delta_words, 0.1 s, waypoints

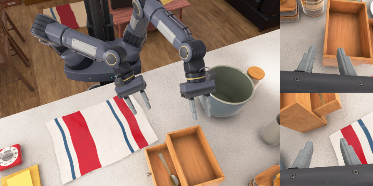R 8 719 452, 42 71 -56, -90 40 -17, 50. L 217 654 386, 19 71 -68, -96 0 -26, 40. Camera 886, 0 81 59, 100 0 0

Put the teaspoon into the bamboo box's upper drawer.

done
